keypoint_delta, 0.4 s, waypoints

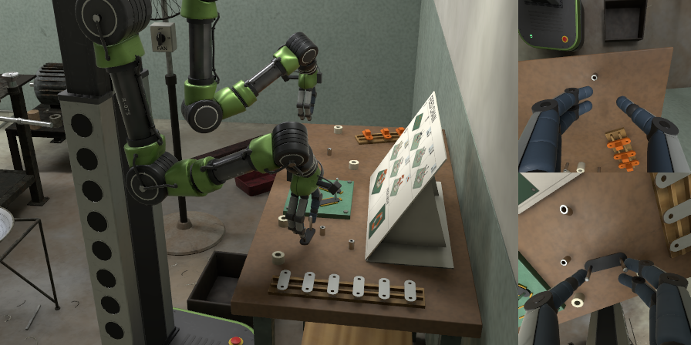R 86 751 1257, 0 100 0, -52 0 -86, 46, tips 0 -33 145, 12 36 146, -12 27 146. L 135 724 1892, 0 100 0, 35 0 94, 33, tips 0 26 145, 12 -25 147, -12 -25 147. Base. Camera 820, -1 44 90, 100 3 0

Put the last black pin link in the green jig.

R503474666485499491512500510t500505499i500491499m500500500 L500500500498500496502500505t500500500i500501500m500500500 B500500500
